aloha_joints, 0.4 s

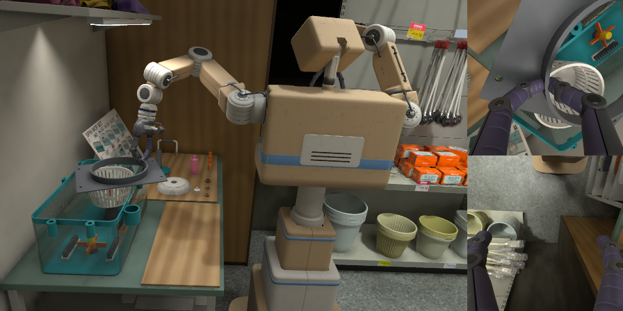R joints 155 -12 -144 65 -69 83 59, 391 -118 474, 0 0 -100, 0 100 0, 126, tips 0 -74 146, 0 74 147. L joints 117 27 80 121 60 17 80, 44 627 235, -21 13 -97, -80 54 25, 0, tips 0 7 145, 0 -6 145. Torso joints 522. Base. Camera -1070 376 711, 93 -7 -37, -4 -100 7
[2.043, 0.464, 1.403, 2.105, 1.054, 0.291, 1.395, 0.00, 0.000, 0.007, 0.145, 0.000, -0.006, 0.145, 2.707, -0.206, -2.511, 1.132, -1.198, 1.454, 1.026, 1.00, 0.000, -0.074, 0.146, 0.000, 0.074, 0.147, 0.522, 0.000, 0.000, 0.000]

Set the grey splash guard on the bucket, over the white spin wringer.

[2.040, 0.451, 1.400, 2.103, 1.056, 0.285, 1.366, 0.00, 0.000, -0.025, 0.121, 0.000, 0.037, 0.109, 2.706, -0.206, -2.512, 1.131, -1.197, 1.454, 1.027, 1.00, 0.000, -0.074, 0.146, 0.000, 0.074, 0.147, 0.522, 0.000, 0.000, 0.000]
